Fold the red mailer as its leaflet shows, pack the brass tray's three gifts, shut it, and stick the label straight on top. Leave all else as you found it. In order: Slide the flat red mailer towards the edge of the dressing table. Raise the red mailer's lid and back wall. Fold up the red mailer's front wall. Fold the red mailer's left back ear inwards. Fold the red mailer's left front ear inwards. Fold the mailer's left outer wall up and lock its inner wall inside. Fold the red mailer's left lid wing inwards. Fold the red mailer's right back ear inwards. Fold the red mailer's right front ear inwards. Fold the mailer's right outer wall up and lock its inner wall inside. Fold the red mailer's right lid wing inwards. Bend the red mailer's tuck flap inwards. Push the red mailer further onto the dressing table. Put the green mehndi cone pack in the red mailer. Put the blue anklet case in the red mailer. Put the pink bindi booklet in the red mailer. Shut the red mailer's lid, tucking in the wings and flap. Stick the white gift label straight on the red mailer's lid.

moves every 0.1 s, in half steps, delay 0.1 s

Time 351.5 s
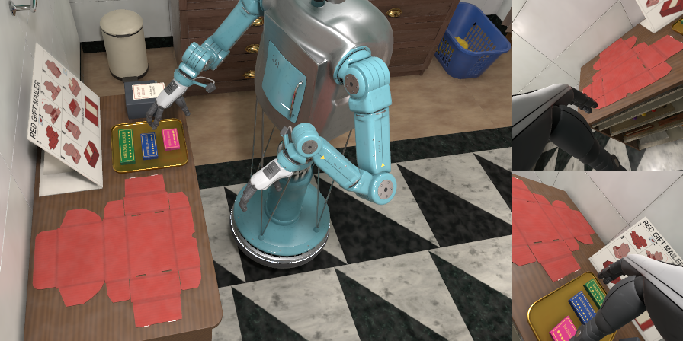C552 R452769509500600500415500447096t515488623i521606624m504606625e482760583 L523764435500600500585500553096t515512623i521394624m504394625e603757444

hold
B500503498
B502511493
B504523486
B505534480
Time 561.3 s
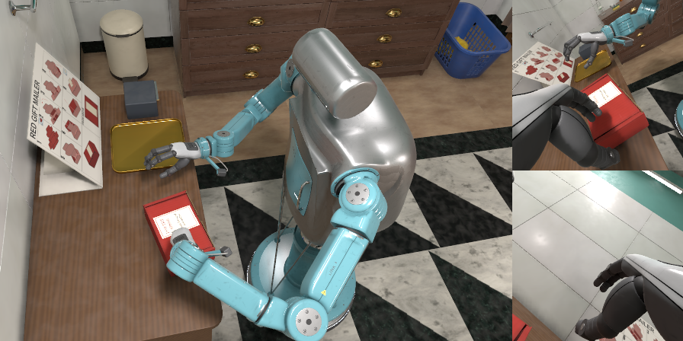C552 R448771459422548459458412478061t515509624i521584625m505584625e526787548 L478773393516598508548500412059t515490625i521416626m504416625e543747342

hold
hold
hold
hold
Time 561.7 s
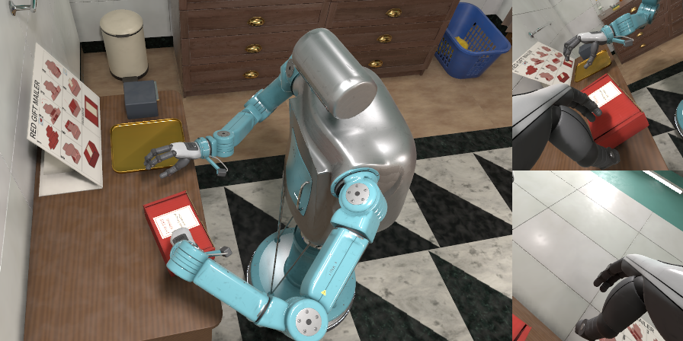C552 R448771459422548460458412478061t515509624i521584625m505584625e526787548 L478773393516598508548500412059t515490625i521416626m504416625e543747342

done
